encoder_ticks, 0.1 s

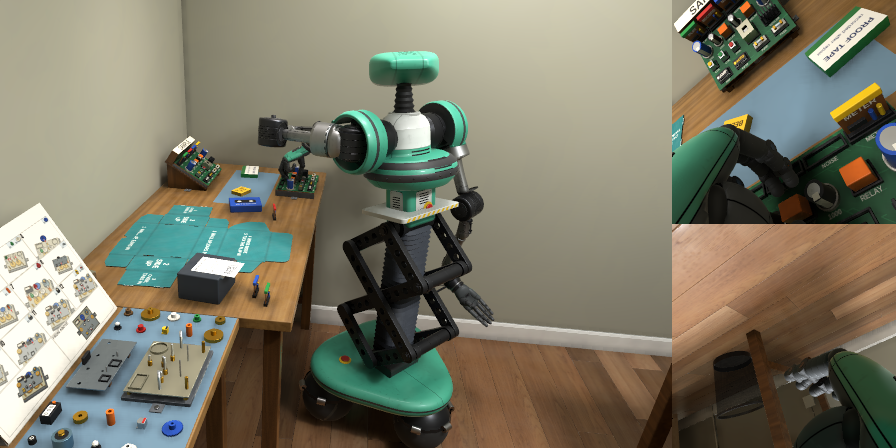R joints -22 8 0 49 0 -79 40, -200 -287 452, -95 32 -1, -20 -63 -75, 96, tips 15 -12 123, 21 106 124, 4 106 125, -13 107 122, -28 104 102. L joints 96 26 -99 100 55 -103 123, 521 88 853, -1 2 -100, -65 -76 0, 27, tips 15 -26 124, 24 -68 126, 7 -68 125, -10 -40 64, -22 -40 57. Torso joints 210. Base. Camera -1057 1303 1546, 67 -62 -41, -66 -75 7
1800,2140,2043,2600,2047,1145,2508,96,15,-12,123,21,106,124,4,106,125,-13,107,122,-28,104,102,3144,2338,923,3188,2676,881,3450,27,15,-26,124,24,-68,126,7,-68,125,-10,-40,64,-22,-40,57,210,0,0,2048

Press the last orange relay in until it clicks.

1800,2140,2043,2600,2047,1145,2508,96,15,-12,123,21,106,124,4,106,125,-13,107,122,-28,104,102,3152,2341,933,3193,2684,871,3444,27,15,-25,124,24,-68,125,7,-67,125,-10,-40,65,-22,-40,59,210,0,0,2048
